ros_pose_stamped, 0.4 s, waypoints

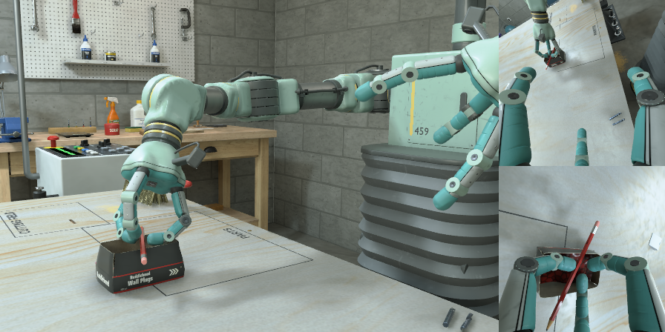R 760 -17 59, 41 38 -83, 89 -34 29, 20, tips 0 -18 132, 15 9 132, -15 9 132. L 535 271 215, 20 -74 -65, -96 -28 1, 142, tips 0 82 147, 71 -41 147, -71 -41 147. Camera 1007 622 265, -56 -82 -14, -83 56 0
right_pose: {position: {x: 0.7598, y: -0.0168, z: 0.0593}, orientation: {x: -0.766, y: -0.572, z: -0.293, w: 0.032}}
right_gripper: {position: 0.0198}
right_thumb: {thumb_x: 0.0000, thumb_y: -0.0184, thumb_z: 0.1322}
right_index: {index_x: 0.0152, index_y: 0.0087, index_z: 0.1322}
right_middle: {middle_x: -0.0152, middle_y: 0.0090, middle_z: 0.1322}
left_pose: {position: {x: 0.5351, y: 0.2712, z: 0.2151}, orientation: {x: 0.726, y: -0.544, z: 0.333, w: 0.257}}
left_gripper: {position: 0.1421}
left_thumb: {thumb_x: 0.0000, thumb_y: 0.0820, thumb_z: 0.1466}
left_index: {index_x: 0.0711, index_y: -0.0410, index_z: 0.1465}
left_middle: {middle_x: -0.0711, middle_y: -0.0411, middle_z: 0.1465}

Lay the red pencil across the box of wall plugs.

right_pose: {position: {x: 0.7598, y: -0.0168, z: 0.0843}, orientation: {x: -0.765, y: -0.573, z: -0.293, w: 0.032}}
right_gripper: {position: 0.0213}
right_thumb: {thumb_x: 0.0000, thumb_y: -0.0182, thumb_z: 0.1323}
right_index: {index_x: 0.0154, index_y: 0.0087, index_z: 0.1324}
right_middle: {middle_x: -0.0165, middle_y: 0.0096, middle_z: 0.1323}
left_pose: {position: {x: 0.5348, y: 0.2708, z: 0.2148}, orientation: {x: 0.726, y: -0.544, z: 0.332, w: 0.257}}
